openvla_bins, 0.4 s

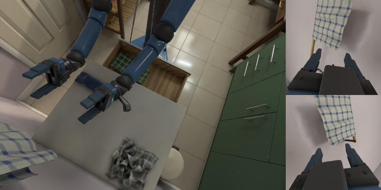R -351 -30 420, -20 58 -79, 24 -75 -62, 71. L -180 53 406, -43 47 -77, -39 67 62, 71. Base. Camera 1521, 8 -30 -95

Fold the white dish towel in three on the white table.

128 128 128 128 128 128 192 128 128 128 128 128 128 192 160 128 128
